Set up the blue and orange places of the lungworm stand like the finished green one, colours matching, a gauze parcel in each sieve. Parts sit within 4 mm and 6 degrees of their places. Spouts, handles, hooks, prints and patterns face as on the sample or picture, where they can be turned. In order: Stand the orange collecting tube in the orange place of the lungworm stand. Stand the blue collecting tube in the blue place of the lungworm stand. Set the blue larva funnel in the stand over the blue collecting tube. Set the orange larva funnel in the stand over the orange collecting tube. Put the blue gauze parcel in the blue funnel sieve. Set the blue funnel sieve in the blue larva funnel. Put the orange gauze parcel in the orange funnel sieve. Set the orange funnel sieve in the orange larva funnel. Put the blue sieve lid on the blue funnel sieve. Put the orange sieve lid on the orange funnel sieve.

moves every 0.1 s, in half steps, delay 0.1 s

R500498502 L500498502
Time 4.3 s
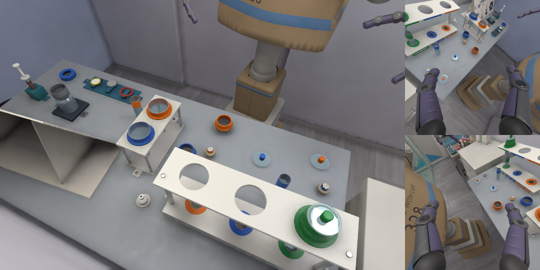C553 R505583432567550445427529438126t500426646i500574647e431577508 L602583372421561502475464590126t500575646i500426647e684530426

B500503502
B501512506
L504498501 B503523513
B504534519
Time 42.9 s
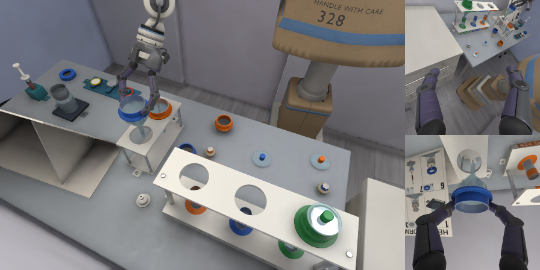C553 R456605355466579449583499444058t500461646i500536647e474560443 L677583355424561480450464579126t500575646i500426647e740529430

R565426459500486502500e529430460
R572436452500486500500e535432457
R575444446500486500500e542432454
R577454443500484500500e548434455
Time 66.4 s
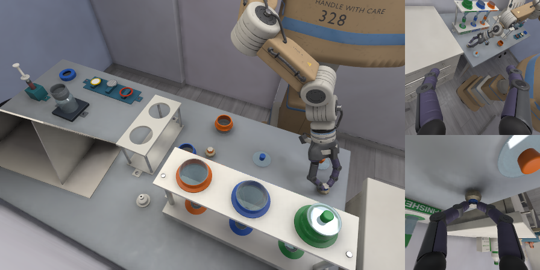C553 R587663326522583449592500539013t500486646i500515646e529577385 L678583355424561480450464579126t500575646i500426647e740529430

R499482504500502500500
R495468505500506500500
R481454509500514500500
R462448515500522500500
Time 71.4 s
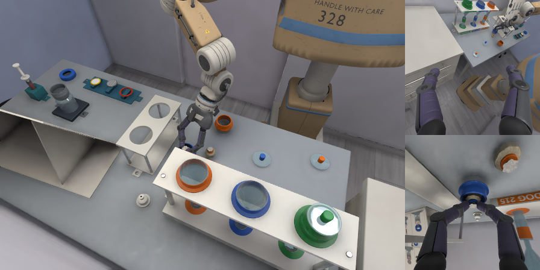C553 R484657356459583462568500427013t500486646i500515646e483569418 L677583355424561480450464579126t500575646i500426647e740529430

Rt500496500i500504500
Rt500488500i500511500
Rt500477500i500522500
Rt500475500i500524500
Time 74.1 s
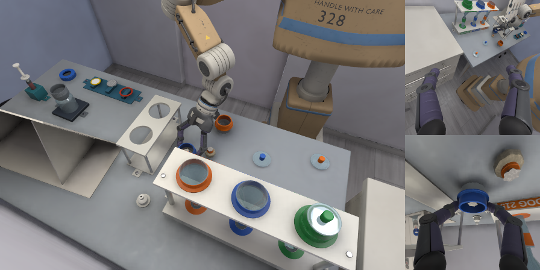C553 R484661356460583462568500427048t500468646i500532646e483571417 L677583355424561480450464579126t500575646i500426647e740529430

R515430492500490500500
R524418485500484502500
R531410478498482502500e508448497
R537410473498482500500
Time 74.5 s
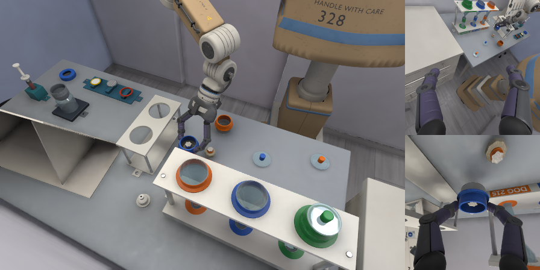C553 R488646354463583459574500433048t500468646i500532646e483564419 L677583355424561480450464579126t500575646i500426647e740529430

R538410469498482500500e520442487
R540412464500484502500e526438484
R541414458500482502500e530446482
R542418454500482500500e530456482
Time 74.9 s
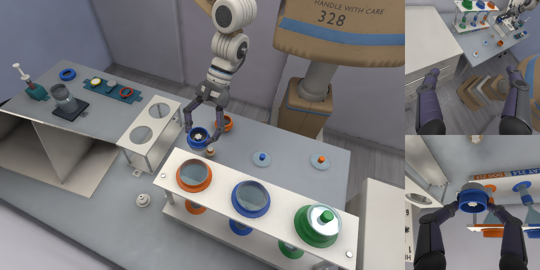C553 R495629347467582453582500442048t500468646i500532646e486551417 L677583355424561480450464579126t500575646i500426647e740529430

R540422452500482500500e536448483
R541424446500480500500e542450480
R544430440500480500500e545464474
R546440433500480498500e548476465
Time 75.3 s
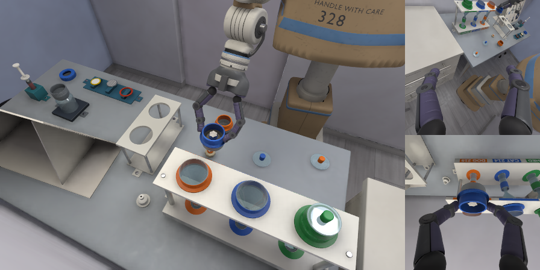C553 R506609335475582449590501456048t500468646i500532646e494540413 L677583355424561480450464579126t500575646i500426647e740529430

R545448427500480498500
R542464424500480500500
R542478422500480500500
R536492425500482500500
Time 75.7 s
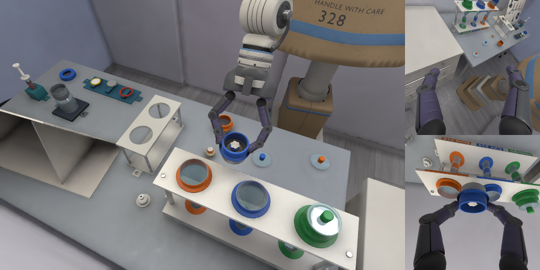C553 R516599318483583447596500470048t500468646i500532646e506536404 L678583355424561480450464579126t500575646i500426647e740529430

R528508436500486500500
R516520451498488500500
R506526467498490500500
R498522484
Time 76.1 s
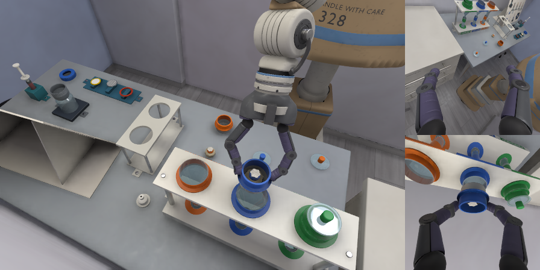C553 R524600303490584446598500482048t500468646i500532646e519540394 L678583354424561480450464579126t500575646i500426647e740529431

R497514494498498498500
R498506498
hold
hold
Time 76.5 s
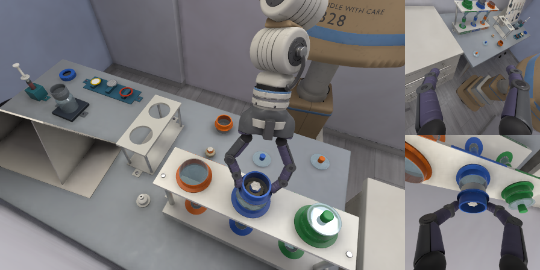C553 R524604300492583445599500485048t500468646i500532646e520543393 L677583355424561480450464579126t500575646i500426647e740529431

hold
hold
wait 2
R497496506
hold
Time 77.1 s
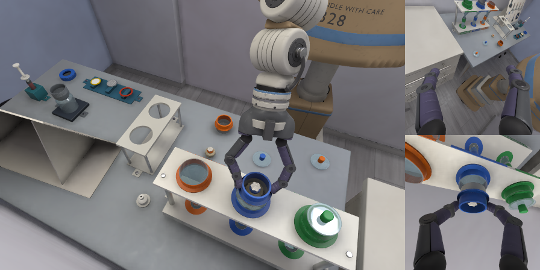C553 R524604300492583445599500485048t500468646i500532646e520544392 L678583355424561480450464579126t500575646i500426647e740529431

R497498506
hold
hold
R499504504
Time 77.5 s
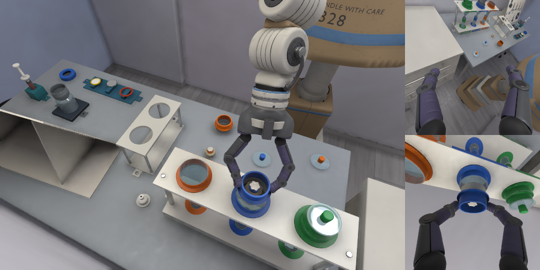C553 R523604300492583445599500485048t500468646i500532646e520543393 L678583355424561480450464579126t500575646i500426647e740529431

R499510504
R499516504
R499520504
R499520504
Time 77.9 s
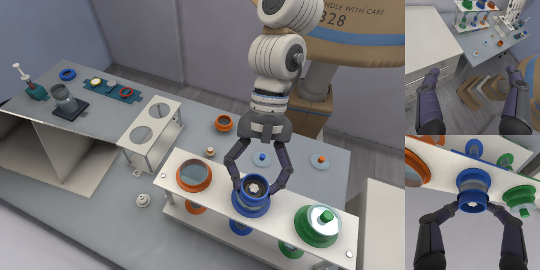C553 R523607300492583445599500485048t500468646i500532646e519545393 L678583355424561480450464579126t500575646i500426647e740529430

R499518504
R497514504
R497510504
R499504504
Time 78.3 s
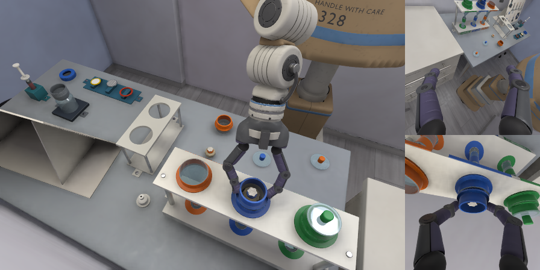C553 R523611300492583445599500485048t500468646i500532646e518547392 L678583355424561480450464579126t500575646i500426647e740529431

hold
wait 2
Rt500509498i500487498
Rt500503500i500496500
Rt500499500i500501500
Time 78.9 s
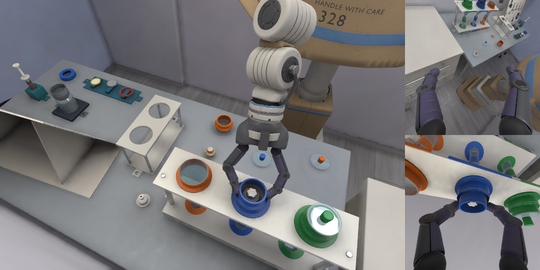C553 R523612300492583445599500485048t500468646i500533646e518547392 L678583355424561480450464579126t500575646i500426647e740529431

Rt500497500i500503500
Rt500495500i500504500
Rt500490500i500509500
Rt500492500i500507500
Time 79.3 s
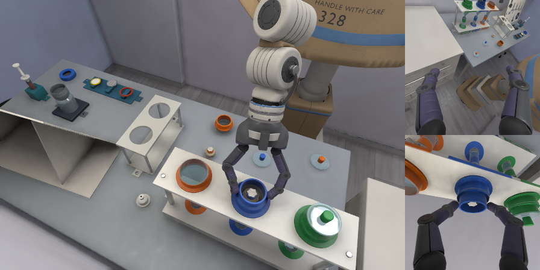C553 R523612300492583445599500485056t500464646i500536647e518547392 L678583355424561480450464579126t500575646i500426647e740529431

hold
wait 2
R499496504
R499480508
R500464514
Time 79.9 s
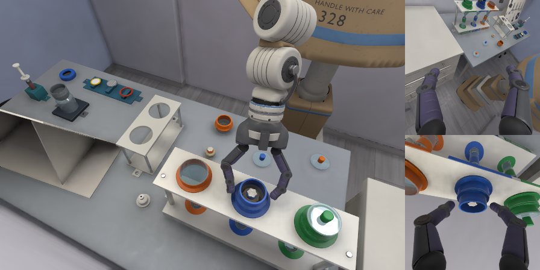C553 R523612300492583445599500485069t500457646i500542647e518547392 L678583355424561480450464579126t500575646i500426647e740529431

R498454529
R494456543502498500500
R485472567
R477492588502498500500
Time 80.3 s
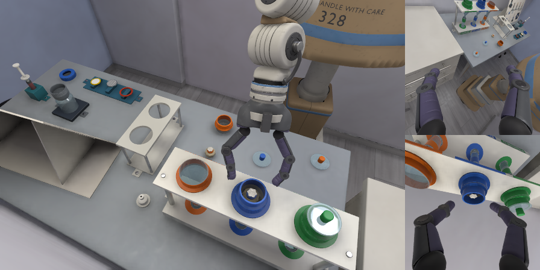C553 R523604305492584446599500485069t500457646i500542647e514542396 L678583355423561480450464579126t500575646i500426647e740529431

R475516596504498499500
R473534598504498499500e431506558
R473548596504498499500
R472556595504496499500
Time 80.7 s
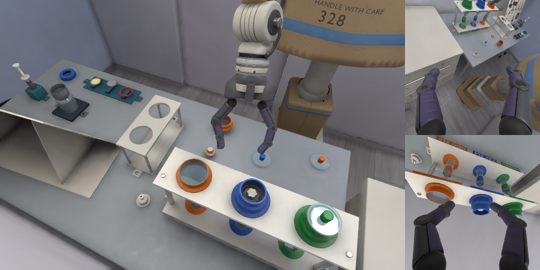C553 R518606325492584446599500487069t500457646i500542647e497540409 L677583355424561480450464579126t500575646i500426647e740529430

R472564593
R473568586504498497500
R475572582504498497500
R474574578504498499500
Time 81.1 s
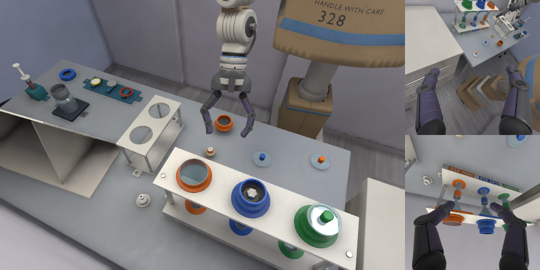C553 R512620344494585448599500489069t500457646i500542647e484548422 L677583355423561480450464579126t500575646i500426647e740529430

R474578574504498499500e468546549
R475582566504498499500e474544546
R479580553502498500500
R481572539502498500500
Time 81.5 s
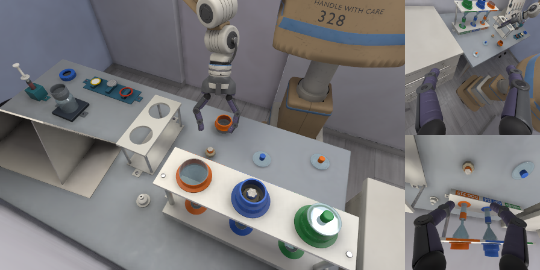C553 R507638360495586450600500490069t500457646i500542647e476558433 L677583355424561480450464579126t500575646i500426647e740529430

R487562522502498500500
R491548505
R496532497
R499520494
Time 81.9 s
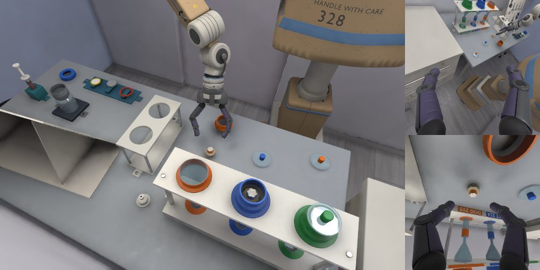C553 R503652365496587451600500491069t500457646i500542647e474566437 L677583355424561480450464579126t500575646i500426647e740529430

hold
hold
R500496502
hold
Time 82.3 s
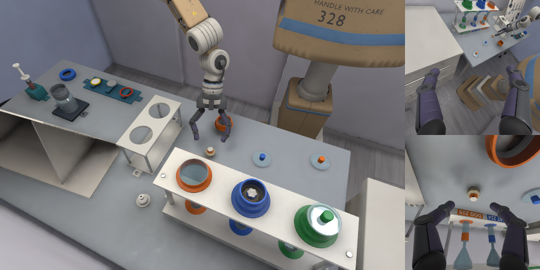C553 R503655364496587451600500491069t500457646i500542647e475568436 L677583355424561480450464579126t500575646i500426647e740529430

hold
R500498502
hold
R502498500
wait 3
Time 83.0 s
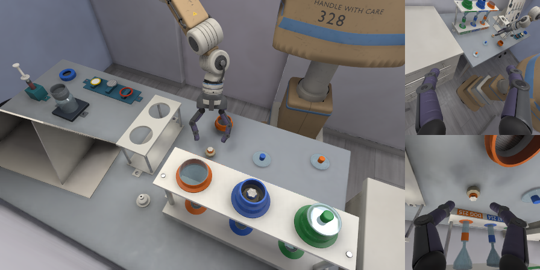C553 R503655364496587451600500491069t500457646i500542647e475568436 L677583355424561480450464579126t500575646i500426647e740529430

R501506494t500505500i500495500
R502518486
R500524482t500505500i500495500
R498524484t500505500i500495500
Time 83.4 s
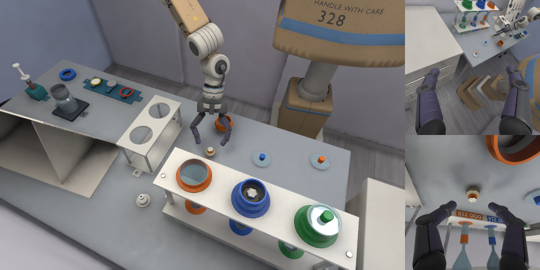C553 R504658361496587451600500491061t500461646i500539647e476569434 L677583355424561480450464579126t500575646i500426647e740529430

R499520492t500505500i500495500
R500514498t500505500i500495500
R500506502t500505500i500495500
R500500502t500505500i500495500
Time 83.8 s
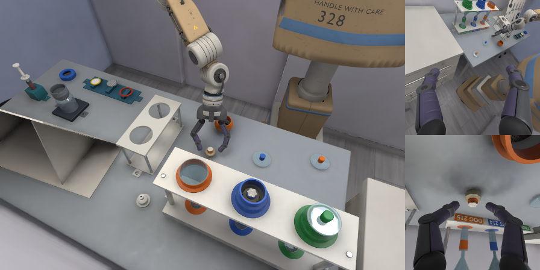C553 R503663359496587451600500491050t500467646i500533647e477571431 L677583355424561480450464579126t500575646i500426647e740529430

Rt500505500i500495500
Rt500505500i500495500
Rt500505500i500495500
Rt500505500i500495500
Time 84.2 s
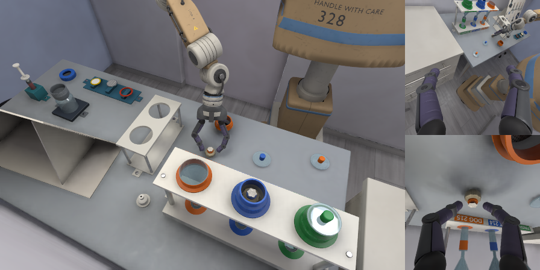C553 R503663359496587451600500491037t500473646i500527647e477572431 L677583355424561480450464579126t500575646i500426647e740529430

Rt500505500i500495500
Rt500505500i500495500
Rt500505500i500495500
Rt500505500i500495500
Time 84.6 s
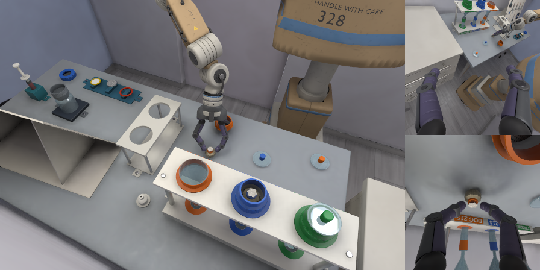C553 R503663359496587451600500491025t500480646i500522647e477572431 L677583355424561480450464579126t500575646i500426647e740529430

Rt500505500i500495500
Rt500505500i500495500
Rt500505500i500495500
Rt500501499i500497499
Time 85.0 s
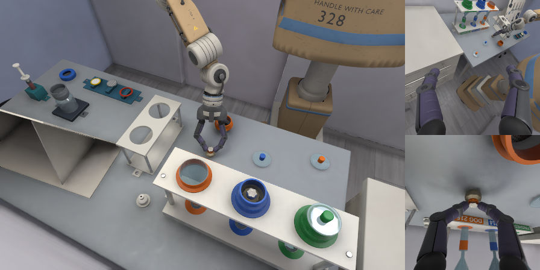C553 R503663359496587451600500491015t500485646i500517647e477572431 L677583355424561480450464579126t500575646i500426647e740529430

R500496502500498500500t500504498i500493497
R500484502
R501468506500494500500t500505498i500493497e495478507
R504454518500486500500i500494498
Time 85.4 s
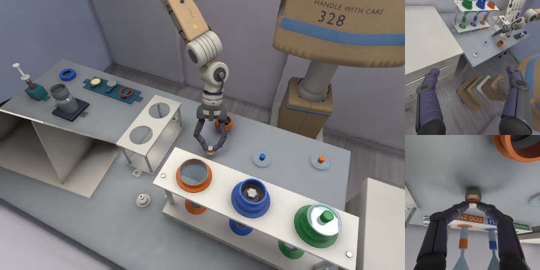C553 R503661359496587451600500493013t500485646i500515646e476571431 L677583355424561480450464579126t500575646i500426647e740529430

R506444533500478500500
R511446555502472500500
R518450572502470500500
R523460582500468500500
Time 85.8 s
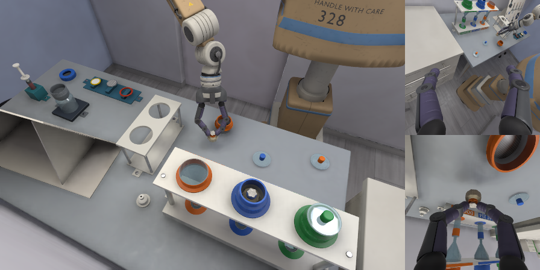C553 R506649368505587451599500510013t500486646i500515646e473566441 L677583355424561480450464579126t500575646i500426647e740529430

R527472583500466500500
R530488571500470498500
R529500555500472498500
R525510533502476500500
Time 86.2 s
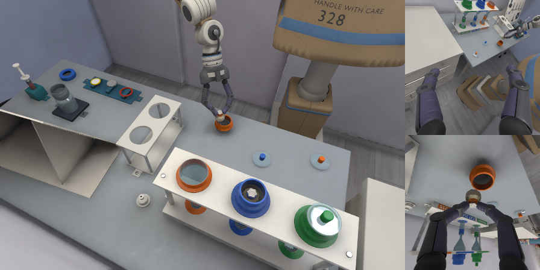C553 R512645384516587453594500533013t500486646i500515646e472568460 L677583355424561480450464579126t500575646i500426647e740529430

R518518516502482500500
R510518503500490500500
R506514497500496500500
hold
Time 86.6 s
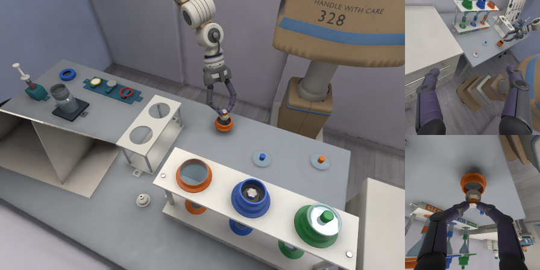C553 R515648387521587456590500543013t500486646i500515646e472570462 L677583355424561480450464579126t500575646i500426647e740529430

hold
hold
R500498502
hold
hold
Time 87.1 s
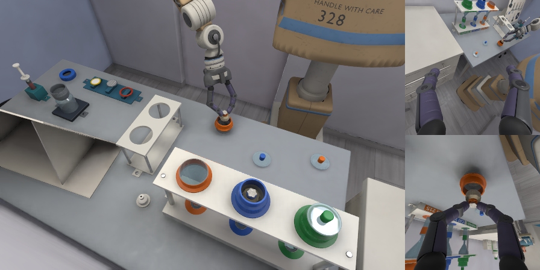C553 R516649387521587456590500544013t500486646i500515646e472570461 L677583355424561480450464579126t500575646i500426647e740529430

R500506500
R498514500
R500520500
R500524500
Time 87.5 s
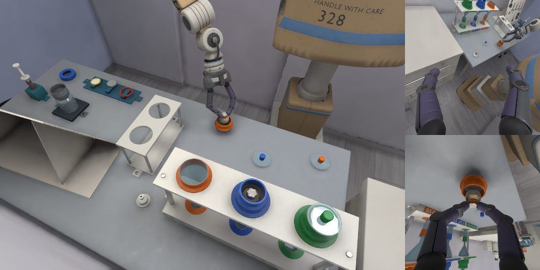C553 R515651386522587456590500544013t500486646i500515646e472570460 L677583355424561480450464579126t500575646i500426647e740529430

R500520502
R501514504
R500506502
hold
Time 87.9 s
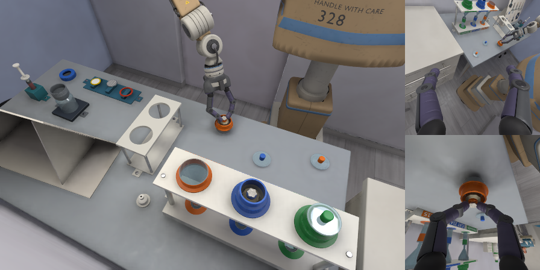C553 R515656386522587456590500544013t500486646i500515646e472571458 L677583355424561480450464579126t500575646i500426647e740529430

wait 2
Rt500503499i500497499
Rt500499500i500499500
Rt500498500i500502500
Rt500496500i500504500
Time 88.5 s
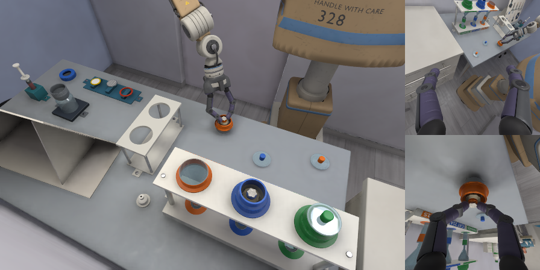C553 R515657386522587456590500544014t500485646i500516646e472571458 L677583355424561480450464579126t500575646i500426647e740529430

Rt500489500i500511500
Rt500478500i500522500
Rt500475500i500524500
Rt500483500
